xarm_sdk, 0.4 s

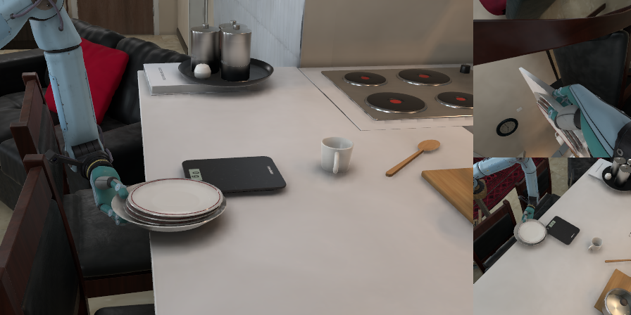R 566 -391 51, -12 -87 47, -47 -37 -80, 29, tips 19 59 116, 22 108 123, 3 99 126, -15 93 122, -30 76 109. Camera -237 -1183 628, 76 50 -41, 56 -83 3
arm.set_servo_cartesian([566.4, -391.4, 50.7, -59.6, -21.5, 160.1])
arm.set_gripper_position(260)
arm.move_thumb(19.0, 59.3, 115.6)
arm.move_index(21.8, 108.4, 123.2)
arm.move_middle(3.3, 98.8, 125.9)
arm.move_ring(-14.8, 92.8, 122.2)
arm.move_little(-30.1, 76.0, 109.0)

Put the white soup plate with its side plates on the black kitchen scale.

arm.set_servo_cartesian([566.1, -392.9, 59.1, -56.8, -19.1, 159.2])
arm.set_gripper_position(100)
arm.move_thumb(20.1, 74.2, 105.5)
arm.move_index(20.8, 100.2, 125.3)
arm.move_middle(4.1, 85.0, 126.0)
arm.move_ring(-13.8, 77.6, 122.2)
arm.move_little(-27.1, 64.3, 108.0)
